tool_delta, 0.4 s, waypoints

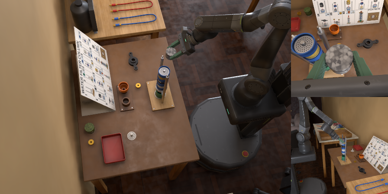R 167 1199 822, -71 69 -13, -18 0 98, 50. Base. Camera 1499, 3 90 43, 100 -3 0

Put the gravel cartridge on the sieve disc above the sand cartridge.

R508426471501501499490 B500500500
